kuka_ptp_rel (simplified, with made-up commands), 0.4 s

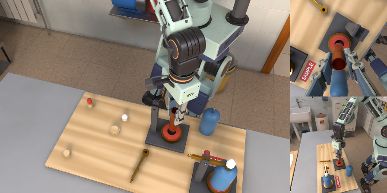R joints 22 43 68 112 -48 59 89, 417 217 1010, 0 0 -100, -34 -94 0, 27. Torso joints 422. Camera 820 450 1687, -46 -41 -79, -66 75 0

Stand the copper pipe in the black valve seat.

PTP_REL {A1 -0.24, A2 0.23, A3 -0.80, A4 0.72, A5 -0.60, A6 -1.05, A7 0.42}
GRIP(17.4)
